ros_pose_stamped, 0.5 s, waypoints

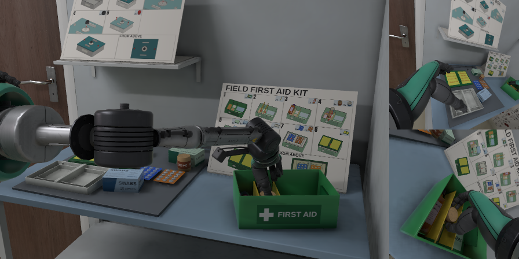R 325 -742 54, 4 -26 -97, 99 15 0, 47, tips 15 15 124, 24 77 125, 6 77 126, -10 40 62, -21 39 57. L 438 34 289, -10 -83 -55, -98 17 -7, 96, tips 15 12 123, 21 -106 124, 4 -106 125, -13 -107 122, -28 -104 102. Base. Camera -598 -711 507, 94 16 -29, 16 -99 -1
right_pose: {position: {x: 0.3255, y: -0.7415, z: 0.0537}, orientation: {x: 0.645, y: 0.753, z: -0.085, w: 0.101}}
right_gripper: {position: 0.0469}
right_thumb: {thumb_x: 0.0146, thumb_y: 0.0154, thumb_z: 0.1245}
right_index: {index_x: 0.0236, index_y: 0.0772, index_z: 0.1254}
right_middle: {middle_x: 0.0059, middle_y: 0.0774, middle_z: 0.1258}
right_ring: {ring_x: -0.0099, ring_y: 0.0400, ring_z: 0.0623}
right_little: {little_x: -0.0213, little_y: 0.0388, little_z: 0.0568}
left_pose: {position: {x: 0.4384, y: 0.0340, z: 0.2894}, orientation: {x: 0.555, y: -0.684, z: 0.328, w: 0.342}}
left_gripper: {position: 0.0960}
left_thumb: {thumb_x: 0.0150, thumb_y: 0.0120, thumb_z: 0.1231}
left_index: {index_x: 0.0211, index_y: -0.1056, index_z: 0.1242}
left_middle: {middle_x: 0.0040, middle_y: -0.1062, middle_z: 0.1253}
left_ring: {ring_x: -0.0126, ring_y: -0.1069, ring_z: 0.1215}
left_little: {little_x: -0.0281, little_y: -0.1044, little_z: 0.1022}
base: {forward: 0.0000, left: 0.0000, turn_left: 0.000}

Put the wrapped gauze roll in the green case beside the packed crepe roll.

right_pose: {position: {x: 0.3258, y: -0.7406, z: 0.0778}, orientation: {x: 0.645, y: 0.753, z: -0.085, w: 0.101}}
right_gripper: {position: 0.0556}
right_thumb: {thumb_x: 0.0146, thumb_y: 0.0114, thumb_z: 0.1245}
right_index: {index_x: 0.0236, index_y: 0.0822, index_z: 0.1253}
right_middle: {middle_x: 0.0059, middle_y: 0.0824, middle_z: 0.1258}
right_ring: {ring_x: -0.0099, ring_y: 0.0400, ring_z: 0.0659}
right_little: {little_x: -0.0213, little_y: 0.0388, little_z: 0.0595}
left_pose: {position: {x: 0.4385, y: 0.0340, z: 0.2894}, orientation: {x: 0.554, y: -0.684, z: 0.328, w: 0.342}}
